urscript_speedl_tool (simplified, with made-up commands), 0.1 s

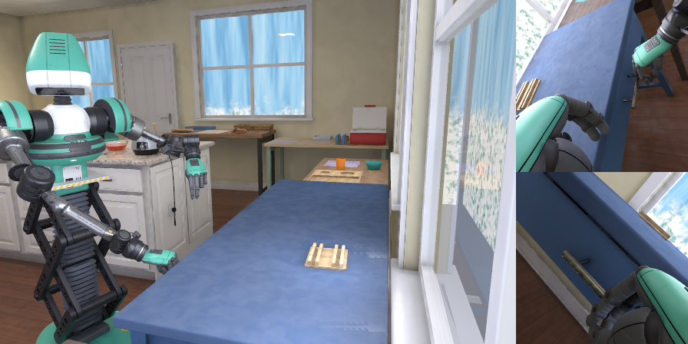R -295 607 1195, 34 94 4, 94 -34 7, 0, tips 16 40 124, 24 50 125, 6 47 123, -10 42 61, -22 40 55. L -263 379 1452, 0 100 0, -31 -1 95, 48, tips 15 -15 124, 24 -78 125, 7 -78 126, -10 -40 66, -21 -39 59. Base. Camera 1329, -1 20 98, 100 3 0

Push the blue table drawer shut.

right: speedl(in_tool([-0.011, 0.019, 0.009, 0.02, 0.02, 0.03]), a=5)
right: rq_move(255)
right: set_thumb([0.000, 0.000, 0.000])
right: set_index([0.000, 0.000, 0.000])
right: set_middle([0.000, 0.000, 0.000])
right: set_ring([0.000, 0.000, 0.000])
right: set_little([0.000, 0.000, 0.000])
left: speedl(in_tool([0.000, 0.000, 0.000, 0.00, 0.00, 0.00]), a=5)
left: rq_move(127)
left: set_thumb([0.000, 0.000, 0.000])
left: set_index([0.000, 0.000, 0.000])
left: set_middle([0.000, 0.000, 0.000])
left: set_ring([0.000, 0.000, 0.000])
left: set_little([0.000, 0.000, 0.000])
set_base([0.000, 0.000, 0.00])
